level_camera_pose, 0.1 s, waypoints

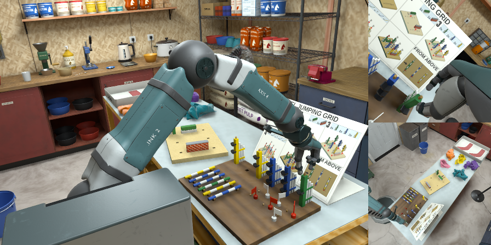R 352 520 834, -1 100 3, 88 0 48, 18, tips 15 23 124, 15 70 125, 7 43 74. Base. Camera 684, -3 37 93, 100 7 0
R588630458499600503588500548018t500500500i500500500m500500500 B500500500

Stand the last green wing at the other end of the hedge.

R588636459498600503588500547018t500501500m500500499
